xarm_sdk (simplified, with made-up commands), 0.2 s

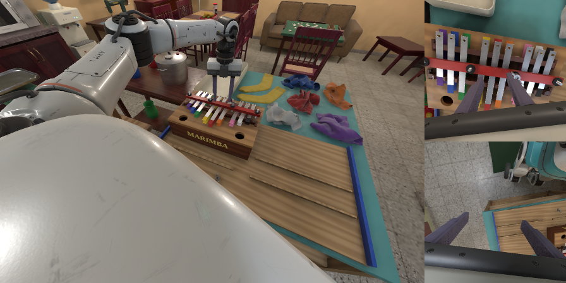R 303 -319 496, 0 0 -100, 0 100 0, 128. L 580 395 189, -1 -1 -100, 59 -81 0, 56. Base. Head 42 52. Camera 126 50 582, 46 41 -78, 67 -74 0
right.set_servo_cartesian([303.2, -318.6, 496.5, 180.0, 0.1, 180.0])
right.set_gripper_position(850)
left.set_servo_cartesian([579.5, 394.8, 189.2, -180.0, 0.5, 36.1])
left.set_gripper_position(370)
base.move(0.0, 0.0, 0.0)
head.move(41.9, 51.6)

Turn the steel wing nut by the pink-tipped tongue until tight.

right.set_servo_cartesian([303.9, -318.4, 496.2, 180.0, 0.0, 180.0])
left.set_servo_cartesian([604.5, 386.3, 188.2, -180.0, 0.0, 37.6])
head.move(41.8, 51.6)
